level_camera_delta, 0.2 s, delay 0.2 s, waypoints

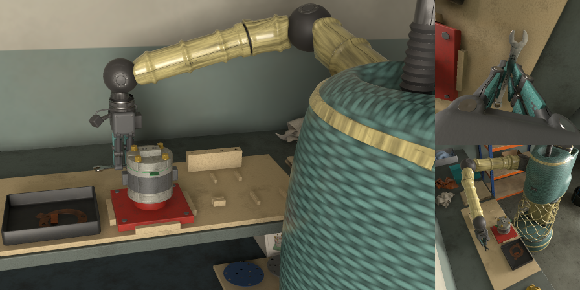R -229 584 1270, -1 100 0, -30 0 95, 14. Base. Camera 642, 1 38 92, 100 -3 0

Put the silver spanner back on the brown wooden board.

R501523500500500500486 B500500500
